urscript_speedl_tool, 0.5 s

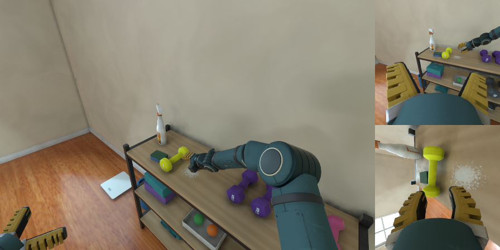R 12 563 671, -47 57 68, 61 76 -22, 45. L -366 424 275, 33 7 94, 93 17 -33, 87. Camera 676, 0 47 88, 100 0 0

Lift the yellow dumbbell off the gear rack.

speedl(in_tool([-0.042, -0.046, 0.132, -0.02, 0.19, 0.47]), a=5) # right
rq_move(129) # right
speedl(in_tool([0.000, 0.000, 0.000, 0.00, 0.00, 0.00]), a=5) # left
rq_move(1) # left
